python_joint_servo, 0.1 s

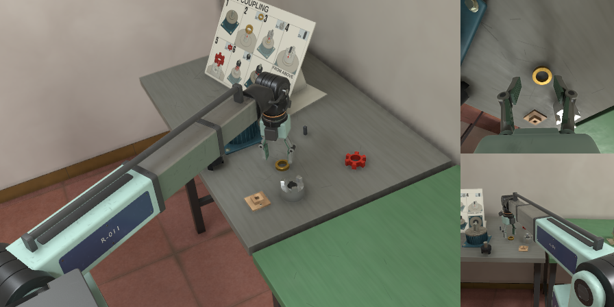R joints 72 89 182 119 0 -89 -18, 290 -722 37, 0 0 -100, -80 -60 0, 61. Torso joints 663. Base. Camera -673 -97 975, 70 -35 -62, -53 -84 -13
arm.servo_j([1.250, 1.547, 0.182, 0.119, 0.002, -1.546, -0.320])
arm.gripper.move(0.061)
torso.move(0.663)
base.move(0.000, 0.000, 0.000)

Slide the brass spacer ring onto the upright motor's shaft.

arm.servo_j([1.262, 1.528, 0.184, 0.121, 0.000, -1.525, -0.325])
